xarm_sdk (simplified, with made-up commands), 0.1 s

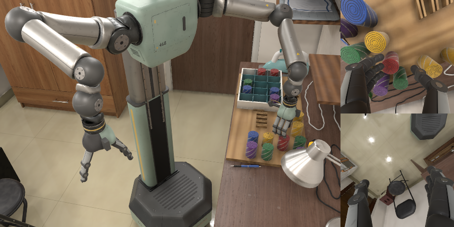R 420 -524 1187, 0 0 -100, 0 100 0, 126, tips 0 -75 145, 23 74 147, 0 74 147, -23 74 147. L 527 318 878, 0 0 -100, -10 99 0, 60, tips 0 40 145, 23 -37 147, 0 -38 146, -23 -38 147. Base. Camera 1081 -757 1880, -63 47 -61, 64 76 -7
right.set_servo_cartesian([420.4, -524.0, 1187.0, 179.9, -0.1, -180.0])
right.set_gripper_position(850)
right.move_thumb(0.0, -75.3, 145.1)
right.move_index(23.0, 73.6, 146.7)
right.move_middle(0.0, 73.6, 146.7)
right.move_ring(-23.0, 73.6, 146.7)
left.set_servo_cartesian([526.8, 318.2, 877.7, 179.8, 0.2, -174.1])
left.set_gripper_position(406)
left.move_thumb(0.0, 40.0, 144.8)
left.move_index(23.0, -37.5, 146.5)
left.move_middle(0.0, -37.9, 146.3)
left.move_ring(-23.0, -37.9, 146.6)
base.move(0.0, 0.0, 0.0)

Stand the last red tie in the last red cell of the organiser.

right.set_servo_cartesian([420.5, -524.7, 1186.6, 179.9, -0.1, -180.0])
left.set_servo_cartesian([543.9, 299.2, 878.0, 179.8, 0.3, -174.1])
left.set_gripper_position(405)
left.move_thumb(0.0, 39.5, 144.7)
left.move_index(23.0, -38.5, 146.5)
left.move_middle(0.0, -38.2, 146.3)
left.move_ring(-23.0, -38.2, 146.6)
base.move(0.0, -0.1, 0.0)
